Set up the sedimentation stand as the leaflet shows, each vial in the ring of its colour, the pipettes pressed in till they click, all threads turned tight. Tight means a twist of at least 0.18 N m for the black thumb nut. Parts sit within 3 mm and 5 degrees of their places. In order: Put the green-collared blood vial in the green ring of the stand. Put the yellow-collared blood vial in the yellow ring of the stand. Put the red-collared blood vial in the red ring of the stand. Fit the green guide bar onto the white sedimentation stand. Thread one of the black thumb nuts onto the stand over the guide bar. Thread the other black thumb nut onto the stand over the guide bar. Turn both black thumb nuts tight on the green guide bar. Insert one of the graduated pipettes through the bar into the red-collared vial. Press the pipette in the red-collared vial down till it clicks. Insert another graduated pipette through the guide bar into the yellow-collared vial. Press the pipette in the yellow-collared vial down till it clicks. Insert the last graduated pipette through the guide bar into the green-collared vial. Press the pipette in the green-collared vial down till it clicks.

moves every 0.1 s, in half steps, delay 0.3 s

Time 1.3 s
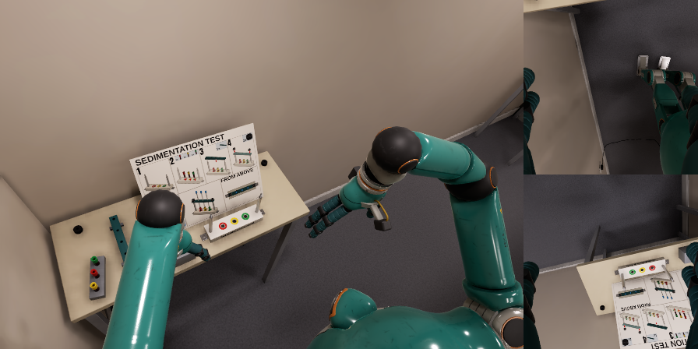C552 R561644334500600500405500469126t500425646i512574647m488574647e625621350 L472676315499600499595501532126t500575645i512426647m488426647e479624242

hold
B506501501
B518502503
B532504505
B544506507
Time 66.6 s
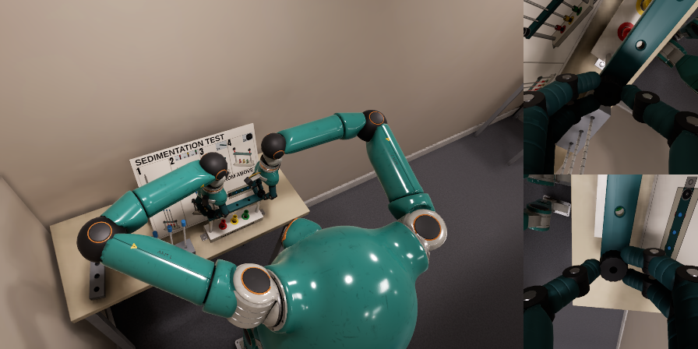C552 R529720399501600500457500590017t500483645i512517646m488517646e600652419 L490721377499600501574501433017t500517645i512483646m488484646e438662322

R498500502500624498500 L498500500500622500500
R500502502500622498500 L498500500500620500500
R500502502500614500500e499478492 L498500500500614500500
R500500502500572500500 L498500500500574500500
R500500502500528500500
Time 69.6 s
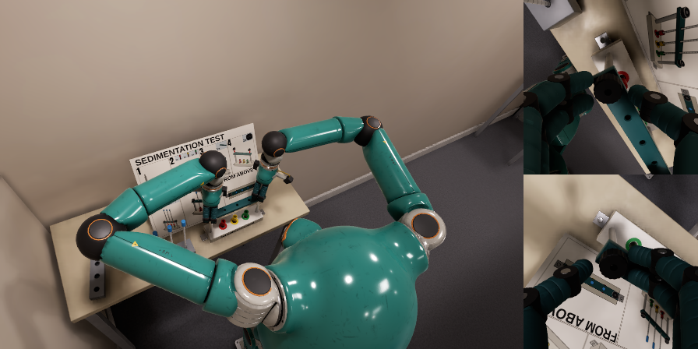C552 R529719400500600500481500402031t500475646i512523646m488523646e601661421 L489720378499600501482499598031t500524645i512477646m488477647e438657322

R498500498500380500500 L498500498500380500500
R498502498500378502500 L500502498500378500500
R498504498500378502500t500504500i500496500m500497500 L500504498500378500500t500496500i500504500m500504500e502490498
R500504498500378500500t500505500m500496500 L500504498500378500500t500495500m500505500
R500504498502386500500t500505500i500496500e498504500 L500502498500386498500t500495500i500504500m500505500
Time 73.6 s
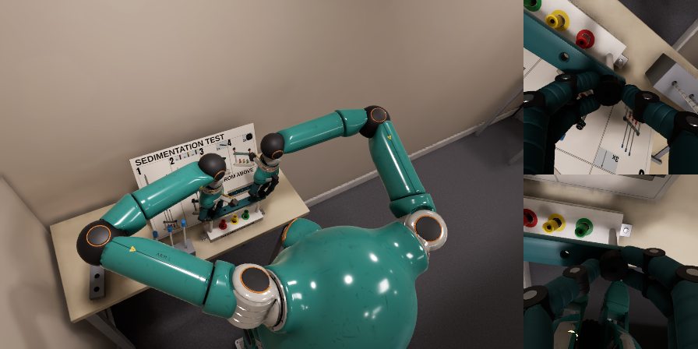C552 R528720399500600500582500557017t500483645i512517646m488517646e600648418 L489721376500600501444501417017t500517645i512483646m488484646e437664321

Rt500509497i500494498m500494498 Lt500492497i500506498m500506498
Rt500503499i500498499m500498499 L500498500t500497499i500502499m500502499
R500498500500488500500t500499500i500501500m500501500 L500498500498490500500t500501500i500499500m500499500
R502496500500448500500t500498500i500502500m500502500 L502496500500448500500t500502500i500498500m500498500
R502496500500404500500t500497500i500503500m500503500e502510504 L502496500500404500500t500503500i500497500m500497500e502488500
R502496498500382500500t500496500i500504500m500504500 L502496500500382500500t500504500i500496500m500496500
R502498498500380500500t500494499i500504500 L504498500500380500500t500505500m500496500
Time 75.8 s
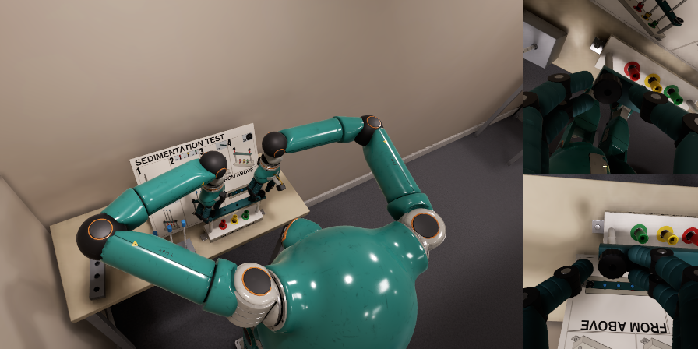C552 R529719400500600500433500425031t500475646i512523647m488523646e601660421 L490720377500600501536500593031t500525645i512477647m488477646e438658322

R498500500502376502500 L498500498500378500500
R496500498500378502500 L498500498500378500500
R498502498500380500500e496508500 L498500498498378500500
R498502498500376500500 L498502498500378500500
R498502498500378500500t500505500i500496500m500496500 L500502498500380500500t500496500i500504500m500504500
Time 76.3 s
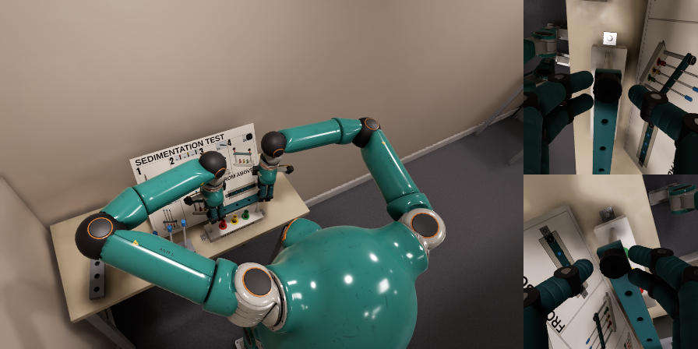C552 R528719400500600500538500408031t500475646i512523647m488523646e601664421 L489720377499600501433499574031t500525645i512477647m488477646e438656322

R500504498500378500500t500506500i500495500m500495500 L500504496500378500500t500495500i500505500m500505500e502490496
R500504498502386500500t500506500i500495500 L502504498500384500500i500505500
R500502498500428502500t500506500i500495500m500495500 L502502500500428500500t500495500i500505500m500505500
R500502498500472500500t500501500i500499500m500499500 L500502500500472498500t500495500i500505500m500505500
Rt500504498i500497499m500497499 Lt500498500i500501500m500501500
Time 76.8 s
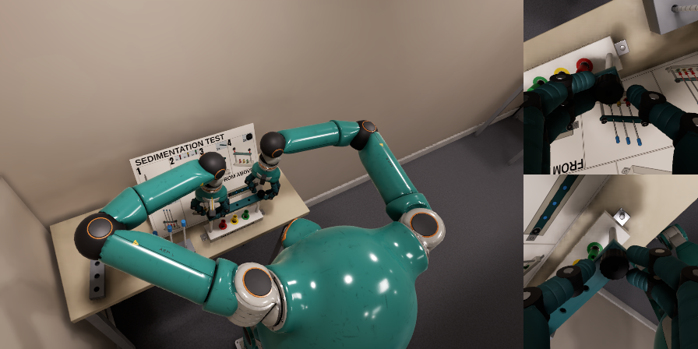C552 R528720400500600500600500494023t500480646i512520647m488520647e600666421 L489721377499600501404499472024t500521645i512480647m488480647e439654321

R498500500500500500500t500508496i500493497m500495498 Lt500495497i500504498m500503498
Rt500511495i500491496m500492497 Lt500491496i500508497m500507497
R500500502500508500500i500491497 L500500500500510500500t500490496i500509497m500508497
R500500502500550500500t500510496i500491497m500491497e502490500 L500498500500550500500t500489496i500509497m500508497
R500500502500594500500 L500498502500594500500
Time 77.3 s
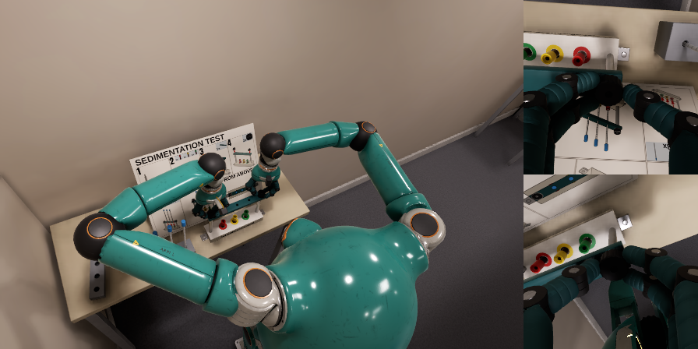C552 R528720399500600500599500516018t500483645i512518646m488518646e600667421 L489721377500600501412500452018t500518645i512483647m488483646e439655321

R500498502500618500500 L500500502500618502500
R502498502500622500500 L500500502500622500500m500508498e500502504
R502500502500622500500 L500498502500622500500
R502500502500622500500e502486500 L500498502500622500500
R502498500500622500500 L502500502502622500500
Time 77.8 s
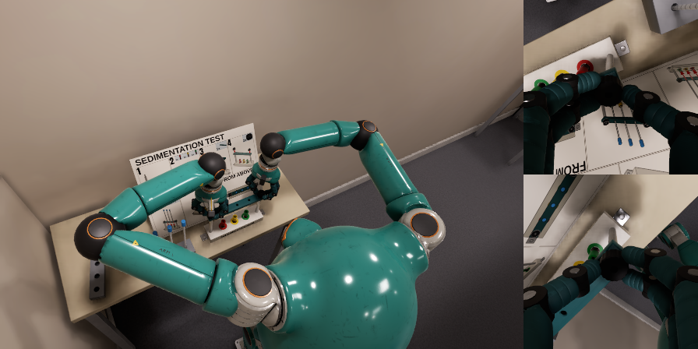C552 R528720400500600500586500449017t500484645i512517646m488517646e600665421 L489721377499600500402499518017t500517645i512483646m488484646e439656321

R502498500500622500500 L502500502502622500500
R502500500498624500500 L502498502500624500500e500504504
R502500498498622500500 L502498502500624500500
R502498498500622498500e500484498 L502500502500622500500
R502498496500622498500 L502500500502622500500
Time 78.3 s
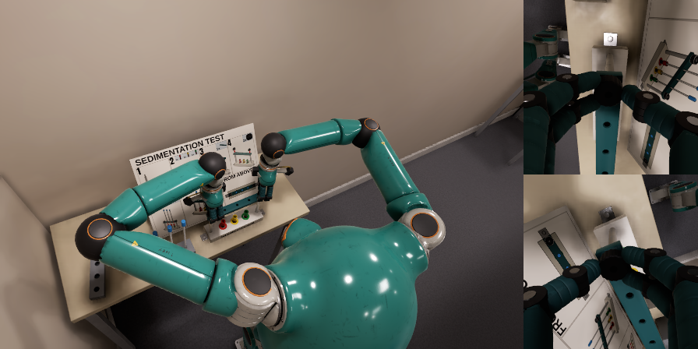C552 R529720400500600501492501400017t500483645i512517646m488517646e601663421 L489721377500600501474499597017t500517645i512483646m488484646e438658322

R502500496500622500500 L502498500502622500500e500502500
R500500496500622500500 L502498500500622500500
R500498496500622500500e500484496 L502498498500622500500
R500498496500624500500 L502500498500624500500
R500498496500622500500 L502500498502622500500
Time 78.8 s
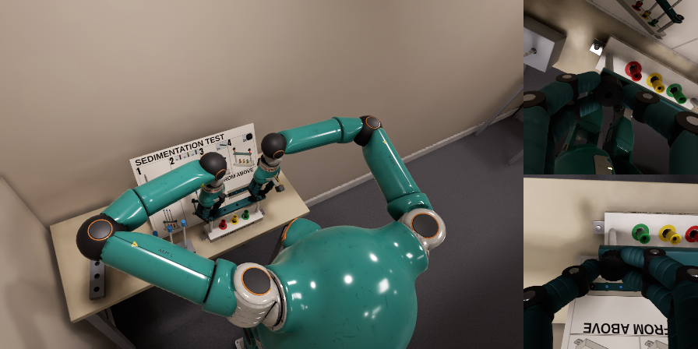C552 R529720400501600501407501464017t500483645i512517646m488517646e601660421 L490721377499600500575500566017t500517645i512483646m488484647e438659323

R498500498498622500500e500484498 L500498498500622500500e498502498
R498498498498622500500 L500498498500622500500
R498498498500622500500 L500498498500622500500
R498498498500622500500 L498498498500622498500e500502496
R496498498500622500500 L498498498500622500500
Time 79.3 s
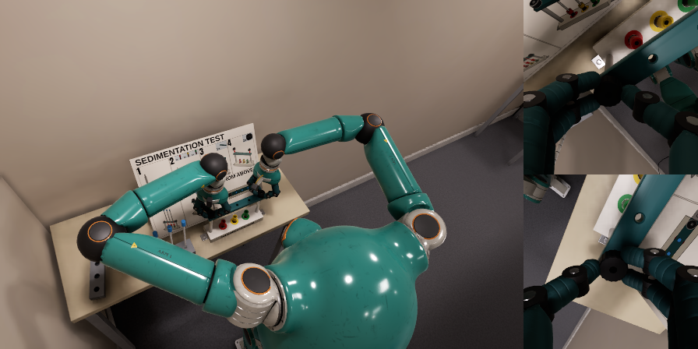C552 R529720399501600500427501568017t500483645i512517646m488517646e601656420 L490721377499600501592501460017t500517645i512483646m488484647e438661322

R496498500500622500500e498478494 L498498500500622500500
R496498500500624500500 L498500500500624500500
R498498502500624500500 L498498500500624500500
R498498502500614500500 L498498500500614500500e500500500
R498498502500572500500 L498498500500572500500
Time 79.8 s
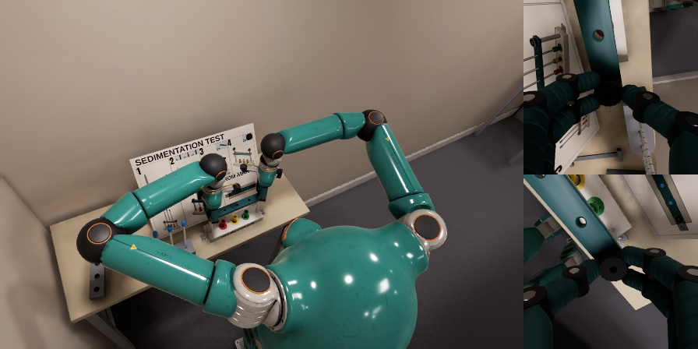C552 R528720399500600500530500595017t500483645i512517646m488517646e600651419 L489721376499600501504501400017t500517645i512483646m488484646e437663322

R500498500500528500500 L500498500500526500500
hold
hold
hold
hold
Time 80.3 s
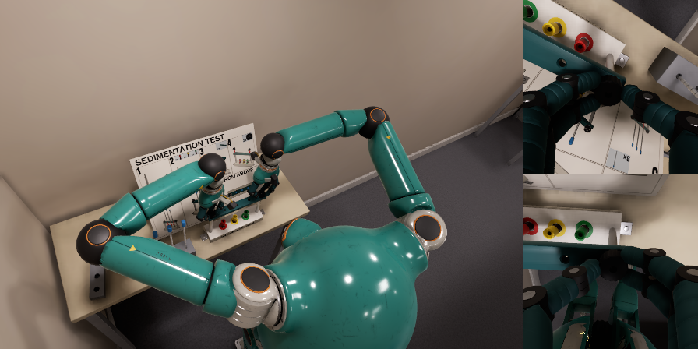C552 R528720399500600500582500557017t500483645i512517646m488517646e600649418 L489721376500600501442501418017t500517645i512483646m488484646e437663322

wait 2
L500496500
hold
R500496500
hold
R500496500500498500500t500506498i500496499m500496499 Lt500495498i500505498m500504498
Rt500501500i500499500m500499500 L500496500500498500500t500501500i500501500m500501500
R500494500500472500500t500499500i500501500m500501500 L502494498500472500500t500501500i500498500m500498500
R500494498500430500500t500497500i500503500m500503500e500504500 L502494498500428500500t500502500i500497500m500497500
R502496498500400500500t500496499i500504499m500504499 L502496498500398500500t500503500i500496500m500496500
